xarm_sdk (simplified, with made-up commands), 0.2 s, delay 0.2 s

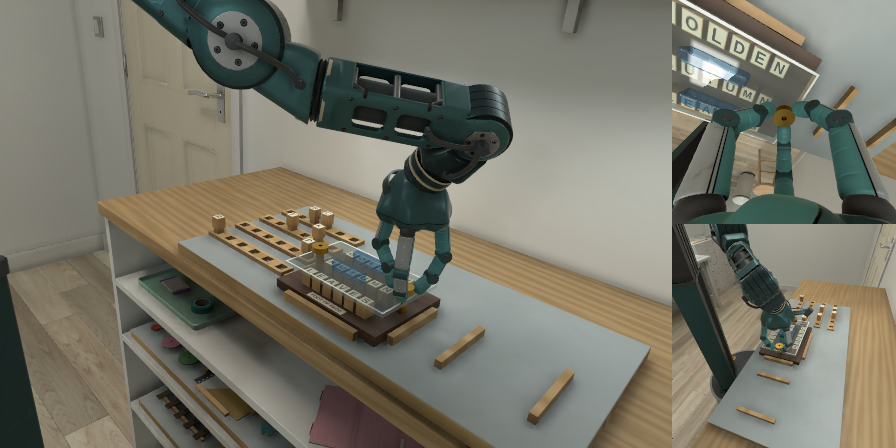R 196 -467 85, 0 0 -100, -64 -77 0, 24, tips 0 -20 153, 18 10 154, -18 10 154. Base. Camera -396 -437 402, 92 11 -37, 14 -99 6
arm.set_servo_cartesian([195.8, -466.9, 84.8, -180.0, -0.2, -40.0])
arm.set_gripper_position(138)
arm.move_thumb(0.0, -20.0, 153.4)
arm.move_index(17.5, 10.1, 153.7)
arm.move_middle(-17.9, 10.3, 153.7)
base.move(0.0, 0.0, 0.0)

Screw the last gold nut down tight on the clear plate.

arm.set_servo_cartesian([195.2, -466.2, 84.5, -180.4, 0.0, -73.6])
arm.set_gripper_position(39)
arm.move_thumb(0.0, -11.1, 149.8)
arm.move_index(6.6, 4.1, 147.7)
arm.move_middle(-5.2, 2.9, 147.3)
base.move(0.0, 0.1, 0.0)
